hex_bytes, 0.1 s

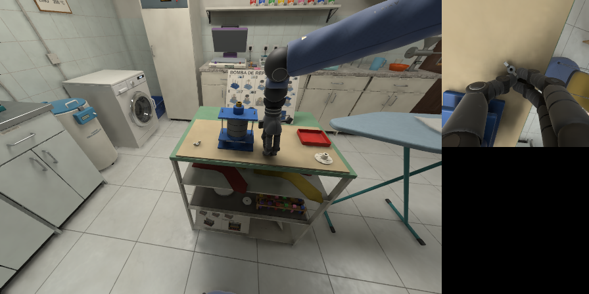R 209 434 507, 7 100 -6, 6 -7 -100, 0, tips 0 -8 175, 15 11 179, -15 5 176. Base. Camera 464, 0 63 78, 100 0 0

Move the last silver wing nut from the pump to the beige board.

8068107A1800800800FCA8007E37FB80080D7F58008167FE800800800
